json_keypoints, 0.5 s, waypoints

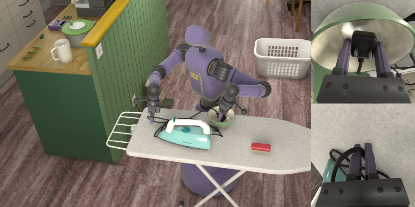R 508 64 908, 33 16 -93, -72 -60 -36, 5. L 234 323 928, 17 -20 -96, 98 16 14, 35. Camera 1345 1321 2194, -45 -65 -61, -77 63 -9
{"right": {"points": [469.1, 44.8, 1019.4, 517.4, 71.8, 912.2, 499.3, 56.7, 903.2]}, "left": {"points": [212.8, 346.7, 1043.4, 260.7, 327.5, 931.6, 206.5, 318.5, 923.7]}}

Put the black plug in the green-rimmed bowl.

{"right": {"points": [469.9, 41.3, 1018.3, 516.1, 66.7, 909.8, 498.2, 52.1, 901.5]}, "left": {"points": [214.6, 350.6, 1027.1, 274.8, 332.3, 916.3, 191.9, 314.0, 907.2]}}
